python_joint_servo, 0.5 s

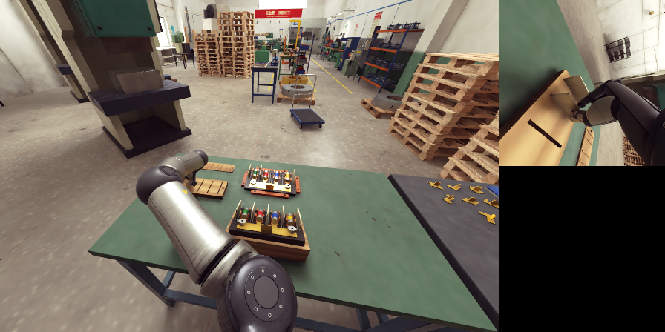R joints 106 27 -61 69 110 -50 -115, 453 -624 911, 2 -31 -95, 100 -8 5, 0, tips 13 33 104, 14 45 105, 5 36 55, -9 34 50. Torso joints 771. Base. Head -80 38. Camera 66 -88 1457, 14 -78 -62, -98 -17 0
arm.servo_j([1.856, 0.470, -1.064, 1.204, 1.924, -0.875, -2.003])
arm.gripper.move(0.000)
arm.move_thumb(0.013, 0.033, 0.104)
arm.move_index(0.014, 0.045, 0.105)
arm.move_middle(0.005, 0.036, 0.055)
arm.move_ring(-0.009, 0.034, 0.050)
torso.move(0.771)
base.move(0.000, 0.000, 0.000)
head.move(-1.396, 0.662)

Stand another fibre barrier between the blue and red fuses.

arm.servo_j([1.982, 0.485, -1.211, 1.288, 1.840, -1.009, -2.004])
arm.move_thumb(0.014, 0.041, 0.102)
arm.move_index(0.016, 0.037, 0.103)
arm.move_middle(0.005, 0.037, 0.053)
arm.move_ring(-0.009, 0.035, 0.048)
